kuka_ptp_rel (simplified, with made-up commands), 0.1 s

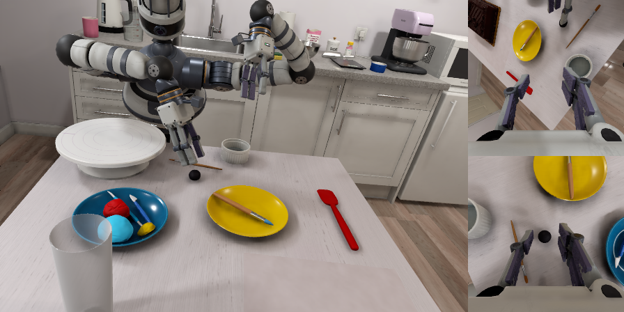R joints 136 2 83 74 103 59 11, 503 144 875, 27 44 -86, 88 -47 3, 46. L joints 150 70 112 120 102 108 -13, 376 298 1026, 55 -1 -84, -76 -41 -49, 60. Torso joints 346. Camera 1282 155 1297, -88 11 -47, 5 99 13

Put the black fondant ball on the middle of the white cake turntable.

R: PTP_REL {A1 -0.05, A2 -0.24, A3 0.02, A4 -0.41, A5 0.24, A6 0.28, A7 0.03}
L: PTP_REL {A1 -0.02, A2 0.05, A3 0.00, A4 0.00, A5 -0.01, A6 -0.01, A7 -0.05}
